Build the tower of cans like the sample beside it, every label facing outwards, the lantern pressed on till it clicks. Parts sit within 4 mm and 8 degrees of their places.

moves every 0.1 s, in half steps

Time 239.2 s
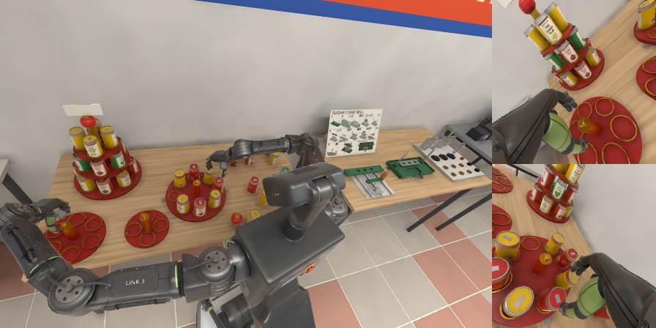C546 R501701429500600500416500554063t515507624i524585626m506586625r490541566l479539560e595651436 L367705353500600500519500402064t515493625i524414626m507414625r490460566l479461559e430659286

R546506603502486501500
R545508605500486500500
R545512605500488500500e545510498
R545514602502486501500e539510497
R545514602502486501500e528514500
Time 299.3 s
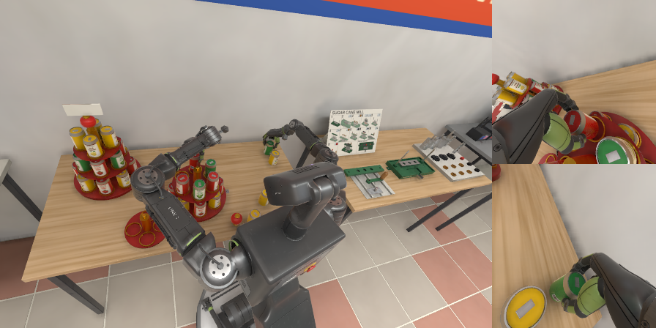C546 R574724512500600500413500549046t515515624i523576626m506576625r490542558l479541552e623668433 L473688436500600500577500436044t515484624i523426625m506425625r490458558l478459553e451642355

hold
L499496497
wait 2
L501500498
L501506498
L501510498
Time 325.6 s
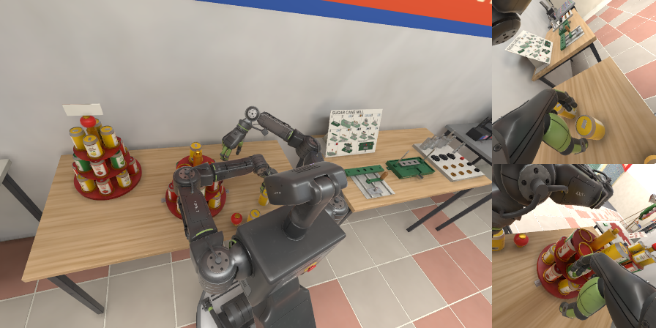C546 R517691442499600500432500427064t515507624i524586625m506586626r490540566l479540559e598656436 L565710419499600500414499449063t515492624i524414625m506414625r490460566l479461559e476659374

R555580513501488498500e541534501 L503510499
R539564509500490500500
R525550505500494500500
R513530501
R505518499501498498500
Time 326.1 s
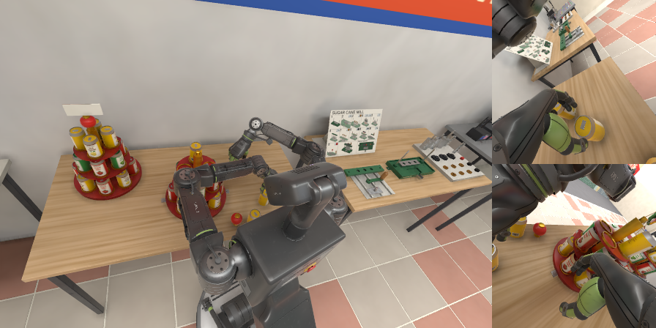C546 R525705444500600500436500423064t515507624i524586625m506586626r490540566l479540559e606663436 L565711419500600500414500449063t515492624i524414625m506414625r490460566l479461559e476661374

hold
hold
hold
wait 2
R496498495 L498498496
hold
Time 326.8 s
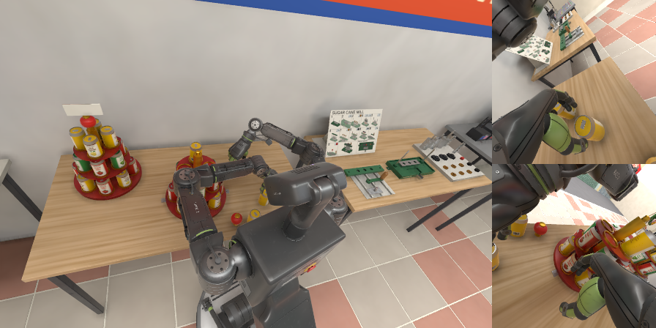C546 R524706444500600500437500423064t515507624i524586625m506586626r490540566l479540559e605664436 L565711419500600500414500449063t515492624i524414625m506414625r490460566l479461559e476661374

L498498496
hold
hold
L500516496t500495500i500505500m500505500e500500500
L501536494e503518499
R499496497 L501548494i500505500m500505500e504542498
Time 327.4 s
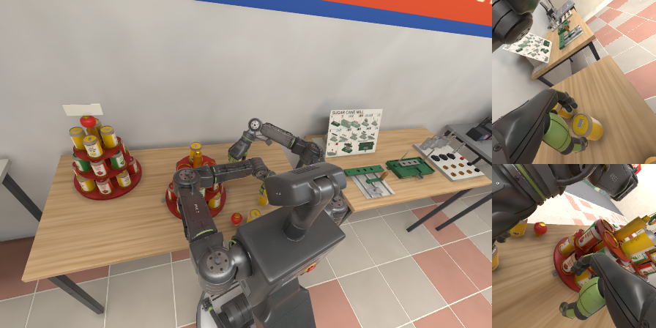C546 R524706444500600500437500423064t515507624i524586625m506586626r490540566l479540559e605664436 L565715418500600500414500449057t515489624i524418625m506417625r490460566l479461559e476662374

L500548496t500496500i500505500m500505500e501552494
L499538497t500496500i500505500m500505500e503542495
L499518497t500501500i500505500m500505500
L499508497i500505500m500505500
Li500505500m500499500
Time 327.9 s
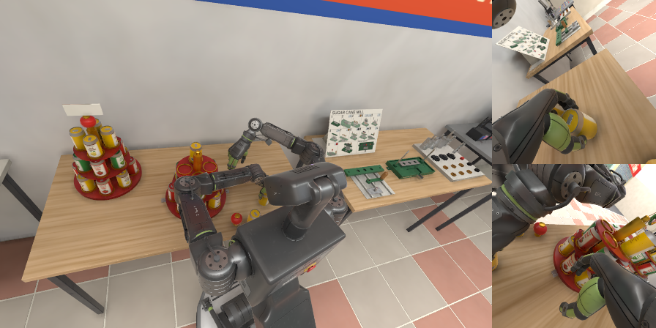C546 R524706444500600500437500423064t515507624i524586625m506586626r490540566l479540559e605664436 L565723418500600500414500449049t515488624i524424625m506424625r490460566l479461559e476670373

Li500505500m500499500
Lt500498500i499500500m500501500
Lt500493500i500501500m500504500r500500499l500500499
Lt501491499i500502499m500505499r500500497l501500497
Li500503499
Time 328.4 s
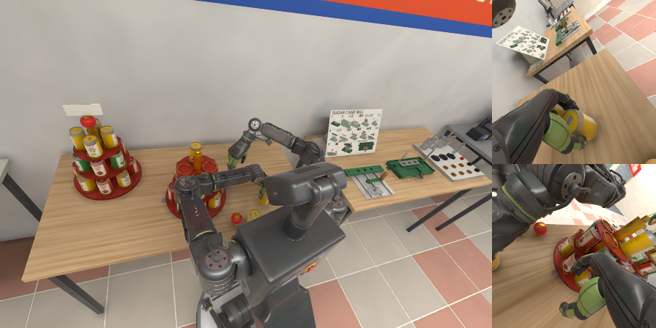C546 R524706444500600500437500423064t515507624i524586625m506586626r490540566l479540559e605664436 L565723418500600500414500449047t515487624i524426625m506425625r490460565l479461558e476671373

Lt500492499i499505499m500505499r500500497
Lr500500497l501500497
hold
Li500504500r500500497
Lm500503499r500500497l500499498
hold
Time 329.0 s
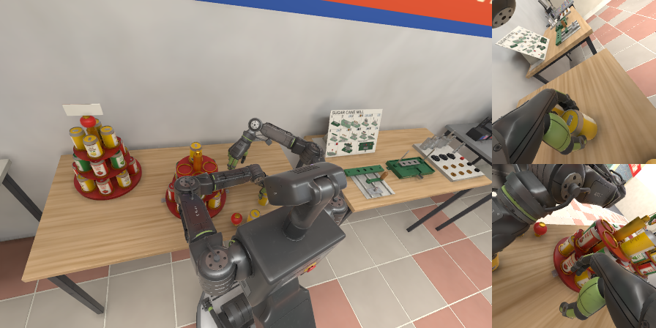C546 R524706444500600500437500423064t515507624i524586625m506586626r490540566l479540559e605664436 L565723418500600500414500449045t515487624i524427625m506426625r490460560l479461554e476671373

hold
L499494497r500499499l500499499
L499474497
L499446497
L496418495502496501500r500499499l500499500
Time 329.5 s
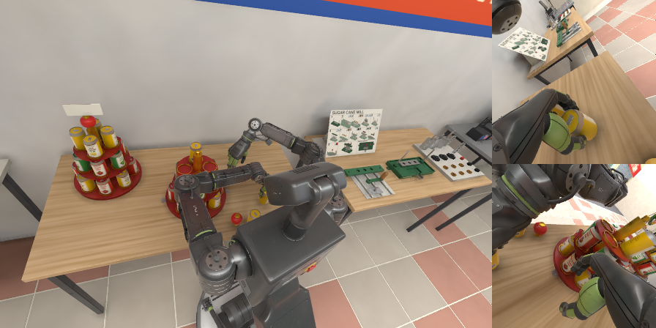C546 R524706444500600500437500423064t515507624i524586625m506586626r490540566l479540559e605664436 L565718418500600500414500449045t515487624i524427626m506426625r490459558l479459552e476668373

L488402493502492501500
L464406486500488500500
L440418479500486500500
L425424475500484500500e438452464
L419426476500484500500
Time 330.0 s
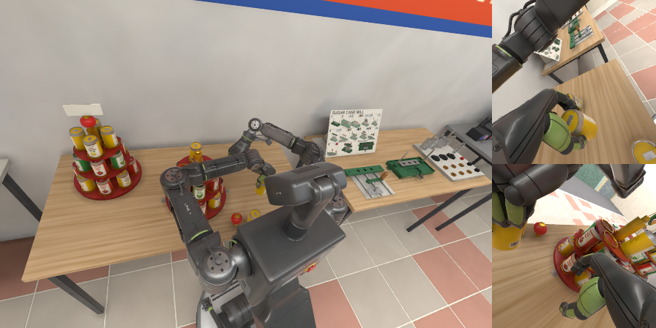C546 R524706444500600500437500423064t515507624i524586625m506586626r490540566l479540559e605664436 L554696414500600501420500440045t515487624i524427626m506426625r490458558l478459552e465655368

L417426480498484499500
R504498498 L417428484497484501500
R514498496 L417428491499484502500
R528496496500498500500 L417428496500482500500
R549494496500496500500 L417430500500482500500
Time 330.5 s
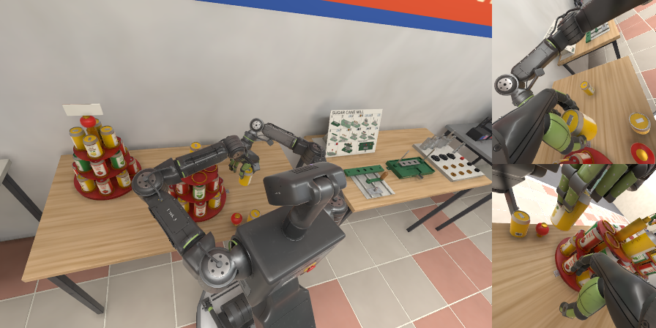C546 R526706444500600500437500422064t515507624i524586625m506586626r490540566l479540559e608664436 L533679411500600500429500429045t515487624i524427626m506426625r490458558l478459552e451646355

R565494496500494500500 L416430505499484502500
R576494496500492500500 L415428511499484502500e475468460
R579496495500492500500 L418426515500484500500e482468467
R579498495500492500500 L419426520500484500500e489472475
R576500496500492500500 L419430524499484502500e497472485
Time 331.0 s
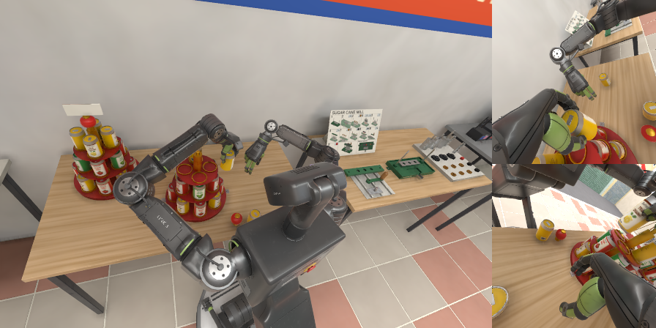C546 R547705443500600500442500418064t515507624i524586625m506586626r490540566l479540559e625664433 L509658415500600500442500418045t515487624i524427626m506426625r490458558l478459552e445638346

R577504494498492499500 L421432528499482502500e503472490
R577504494498494499500 L431440527500484500500e506474497
R577506494500494500500 L451470520500486500500
R576508496500492500500 L468506511502488501500
R565512496501492498500 L484550504501492503500
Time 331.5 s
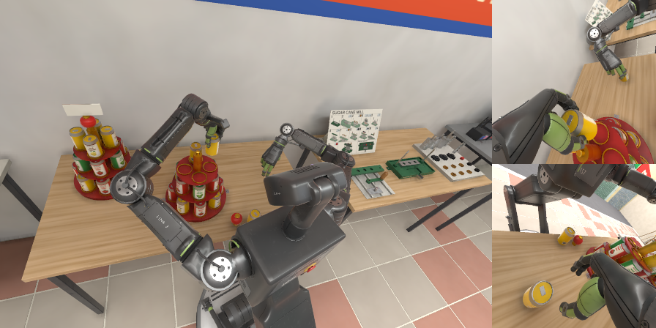C546 R568707443499600500448500415064t515507624i524586625m506586626r490540566l479540559e640664426 L493648422500600500454500411045t515487624i524427626m506426625r490458558l478459552e445634344

R551512495501494498500 L494580499
R534514497 L498578496500498500500
R520514498 L499560497
R508510498500498500500 L499536497
R504508498 L500520496
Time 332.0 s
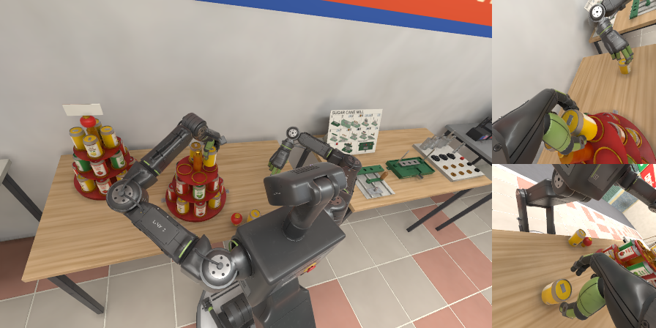C546 R576711442500600500451500413064t515507624i524586625m506586626r490540566l479540559e646664423 L492666422500600500456500410045t515487624i524427626m506426625r490458558l478459552e441643342

L500506496
hold
hold
L499496497
R499500497t500506500i500495500m500495499
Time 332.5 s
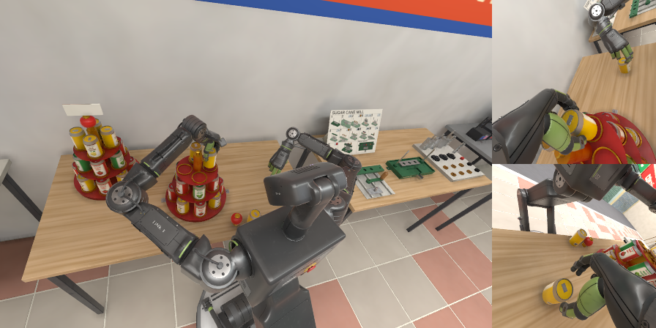C546 R576712442500600500451500413063t515507624i524586625m506586626r490540566l479540559e646664423 L492667422500600500456500410045t515487624i524427626m506426625r490458558l478459552e441644342

R502516497e500500500 L504502498500498500500
R502536497t500506501i500495500m500495500e500504500 L505506499500494500500
R501546498t499505500i500495500m500495500e497510501 L505510499e499498497
R499546497i500495500m500495500 L504510498502496501500
R499534497t500504500i500495500m500495500 L502510497
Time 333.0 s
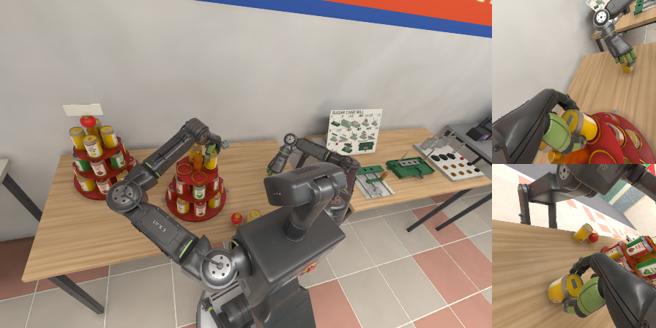C546 R577722442500600500451500413048t515514624i524578625m506578625r490540566l479540559e646666423 L494670422499600500459500409045t515487624i524427626m506426625r490458558l478459552e441644342

R499520497t500498500i500495500m500499500 L499510497
Rt500499500i500499500 L498508496
Rt500505500i500498500m500498500r500500499 L498504496
Rt501510499m500497499r500500497l500500497 L499500497t502492500r499499499
R499498497t500508499i499497499
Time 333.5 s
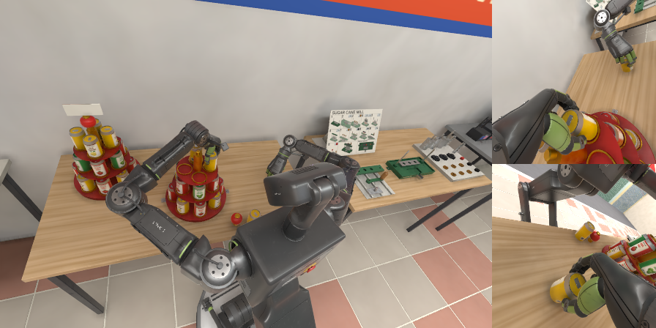C546 R577724442500600500451500413046t515515624i524576626m506577625r490540564l479540558e645667423 L493672422500600500460500409045t515487624i524427626m506426625r490458557l478459552e440645341

Rt500508499i499495499m500495499r500500497
Rr500500497l500500498
R499498497l500500498
Rr500500497l500501498
Lt500493499
Rr500501498l500501498
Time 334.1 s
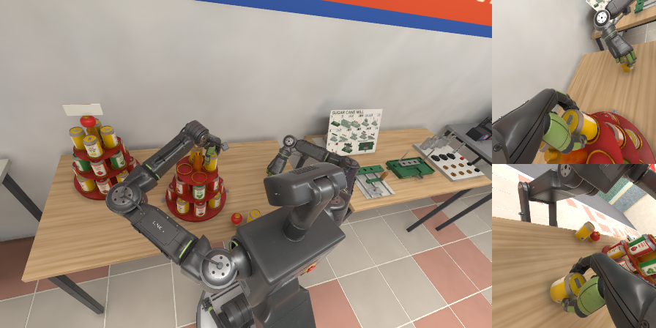C546 R577724442500600500451500413045t515515624i523575625m506576625r490540560l479540554e645667423 L493672422500600500460500409045t516487624i524427626m506426625r489458557l478459552e440645341

hold
L499494497
Rr499501499 L498490496
L498492496
L496496495
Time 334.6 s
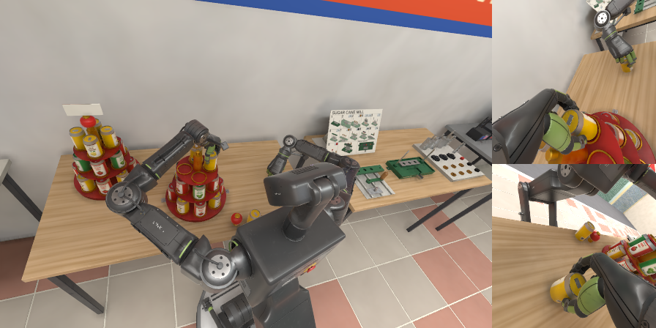C546 R577724442500600500451500413045t515515624i523575625m506576625r490542558l478541553e645667423 L493671422500600500460500409045t515487624i524427626m506426625r489458557l478459552e440645341

L498502496
L499502497
L499500497
hold
hold
R497476498500502500500 L499500497t500495500i500503500m500502500
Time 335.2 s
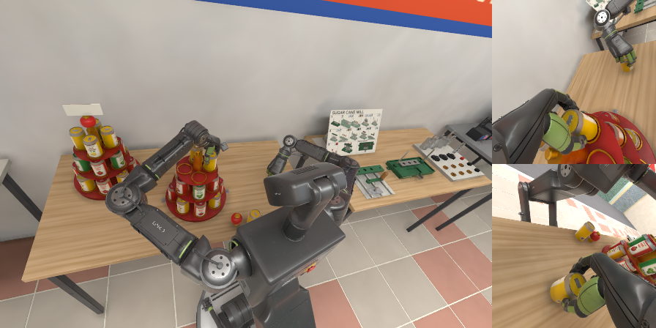C546 R577724442500600500451500413045t515515624i523575625m506576625r490542558l478541553e645667423 L493672422500600500460500409045t515487624i524427626m506426625r489458557l478459552e440645341

R488452497500506500500 Lt500499500i500501500m500501500
R466432499500516500500 Lt500502500i500498500m500498500
R444424497500526500500 L498494496t500504500i500496500m500496500
R429418495500530500500 L498474496t500506500i500491500m500491500r500500501l500500501
R426422496500530500500e470478520 L500452496t500507500i500488500m500490500r500501504
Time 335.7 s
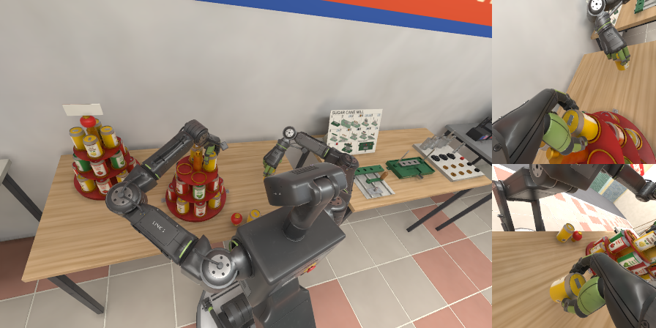C546 R566708442500600500437500422045t515515624i523575625m506576625r490542558l478541553e642664425 L493670422500600500460500409053t515490624i524423626m506422625r490458557l478459552e440644341

R425424493500530500500 L507438488500504500500t500502500l501503503
R426424492500530500500 L513438478500508500500i500495500l501502504
R426424492500530500500 L532460454501512498500r500500502l500501503
R424424491500532500500 L549490431501516498500r500500502l500500502e489494480
R425424486500532500500 L555524425500518500500r500500502l500500502e488506481
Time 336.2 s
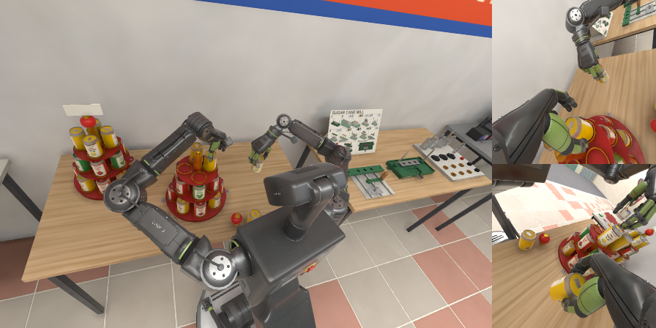C546 R546688441500600500418500443045t515515624i523575625m506576625r490542558l478541553e631657431 L499659413500600501452500412064t515493624i524414626m506414625r490459562l478460556e440639339

R426424485500530500500 L556548431498518499500r500500502e487520486
R427424486499530502500 L561566438498518499500r500500502l501500502e491528495
R427424486499532502500 L563568447500518500500r500500502
R427424483500532500500 L569570450500518500500
R428424481500530500500 L569570452498518499500r500501501l500500501
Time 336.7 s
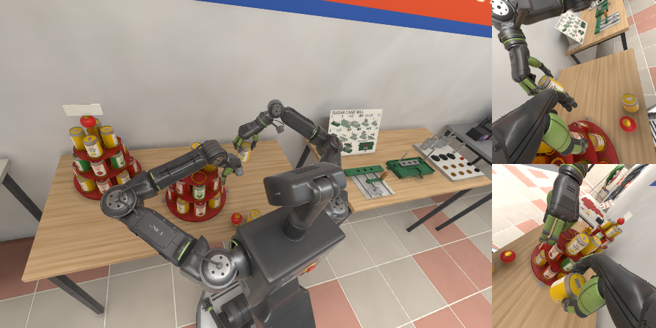C546 R526669438500600499405500469045t515515624i523575625m506576625r490542558l478541553e617647435 L516676398499600500438500422064t515493624i524414626m506414625r490459565l479461559e439646339

R429424479502530501500e440446500 L573570459498518499500
R430426478502530501500e439442494 L574568464501518498500r500501501
R429424475500532500500e435438488 L578568469501518498500
R427426474500532500500e431440483 L578568474500518500500
R422436471500530500500e427446478 L579570479500518500500
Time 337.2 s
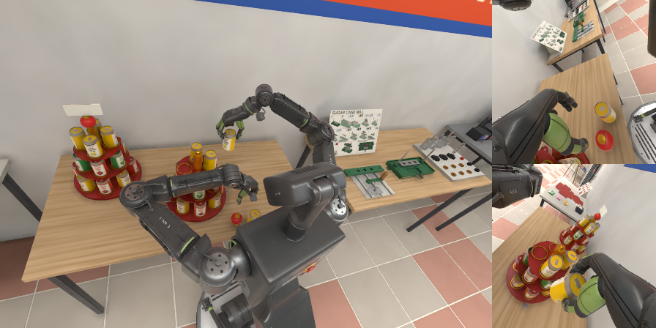C546 R507649432501600500400501497045t515515624i523575625m506576625r490542558l478541553e600631432 L536695389500600500426499433064t515493624i524414626m506414625r490460566l478461560e446655351

R416450465500530500500e424448472 L575568483501516498500
R412464460500532500500e421452465 L557558489501514498500
R410472457502532501500e416458461 L536544493500510500500
R407482453502530501500e415466455 L519530495
R408490451502530501500e414470450 L507518495
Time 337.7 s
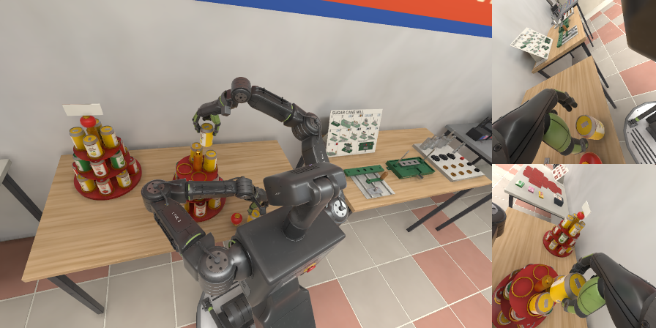C546 R483641422501600500403501526045t515515624i523575625m506576625r490542558l478541553e578619423 L549710387500600499419499442064t515493624i524414626m506414625r490460566l478461560e455664360

R415500451500530500500e420478447 L501506498503500499500
R425512454499528502500 L501500498
R447536467501528503500
R470562480502526501500
R491584492500518500500
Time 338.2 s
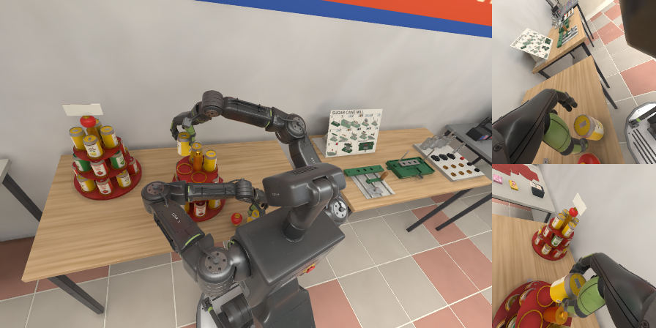C546 R465649412500600500413500550045t515515624i523575625m506576625r490542558l478541553e561617413 L549711387500600500419500442064t515493624i524414626m506414625r490460566l478461560e455665360

R499590497500508500500e501528519
R504576500e503524518
R504552498e502520513
R502530497e500514507
R501516498i500497500r500501499l500500499 L501498498
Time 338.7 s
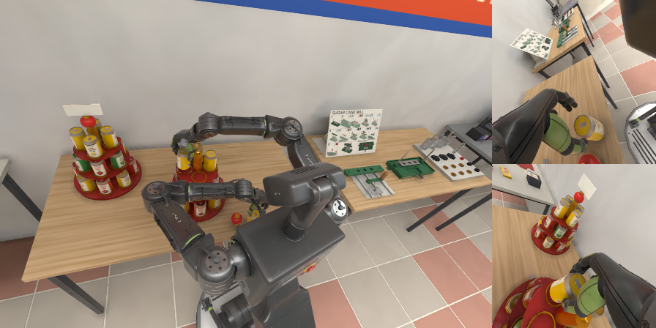C546 R465667412500600500415500553045t515515624i523575625m506576625r490542558l478541553e562623417 L549711387500600500419500442064t515493624i524414626m506414625r490460566l478461560e455665360

hold
hold
hold
hold
R504496498
R505496499 L503498499
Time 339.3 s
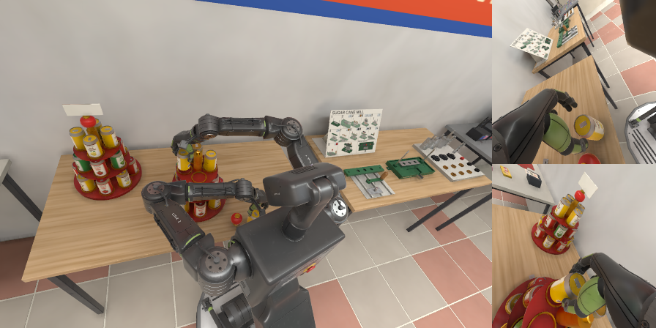C546 R465668412500600500415500553045t515515624i524575626m506576625r490543557l478541552e562623417 L549711387500600500419500442064t515493624i524414626m506414625r490460566l478461560e455665359

L504500500
hold
R503496499
hold
R503498499500502500500 L501500498t500495500i500504500m500505500
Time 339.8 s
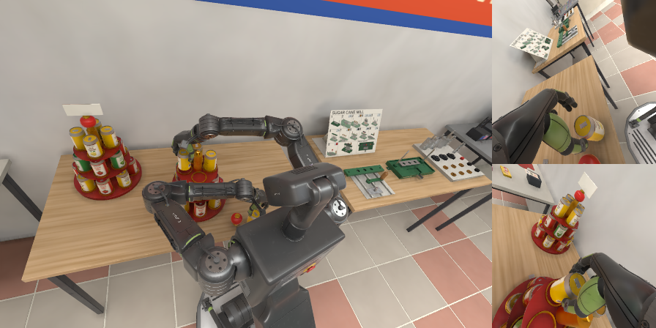C546 R465668412500600500415500553045t515515624i524575626m506576625r490543557l478541552e562623417 L550711387500600500419500442064t515493624i524414626m506414625r490460566l478461560e455665360

R503502499500504500500 L502514497
R502506501500504500500 L502532497t500495500m500505500
R502508501500504500500 L502542497t500496500i500504500m500505500
R502510501500504500500 L501542498t500496500i500504500m500505500
R501510498 L501530498t500496500i500504500m500505500
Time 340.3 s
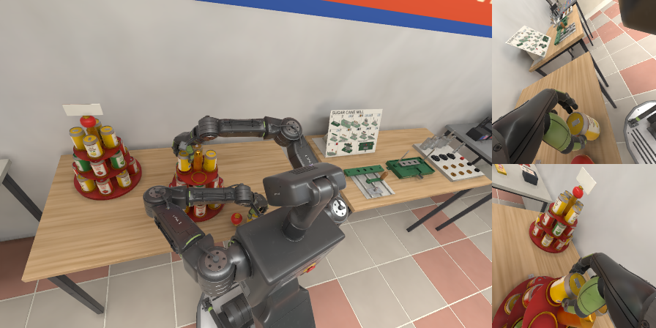C546 R465670413500600500417500556045t515515624i524575626m506576625r490543557l478541552e562624417 L550719387500600500419500442051t515487624i524420626m506422625r490460566l478461560e455671359

R501508498 L501518498t500501500i500506500m500505500
R503504499 Li500506500m500500499
R503502499 Li500506500
R503500499 L501500498i500507500m500499500
Lt500496500i499503499m500502500
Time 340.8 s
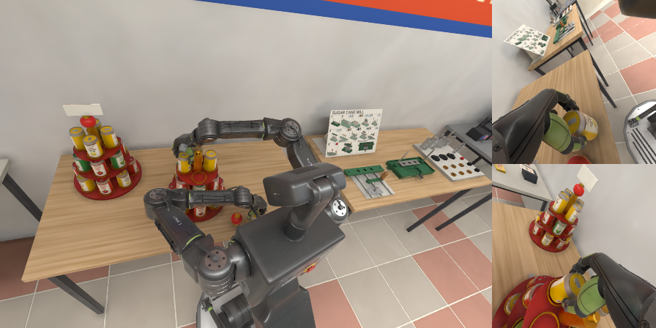C546 R465672413500600500417500556045t515515624i524575626m506576625r490543557l478541552e561625418 L550722387500600500419500442049t515488624i524427626m506423625r490460566l478461560e455673358

Lt500491500i499504499m500505500r500500497l500500498
Lt501490499i499502499l501500497
R501498498t501506499m500497499 Li500504499
Rt500502500i500499500m500499500 Lr500500497l501499497
Rt500499500i500501500m500501500 Lm500504499
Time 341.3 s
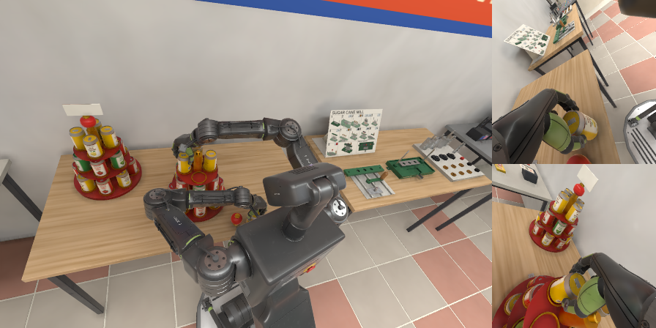C546 R465672413500600500417500556046t515515624i524575626m506576625r490543557l478541552e561625418 L549722387500600500419500442045t515486624i524427625m506425625r490460563l479461557e455673358

Rt500497500i500503500m500503500 Lr500500497l500500498
R504496498t500495500i500505500m500505500 Lr500500497l500500498
Rt500491500i500510500m500509500r500500502l500499503
Rt500495500i500508500m500507500r501497504
Rr500498506 Lr500499499l500499499
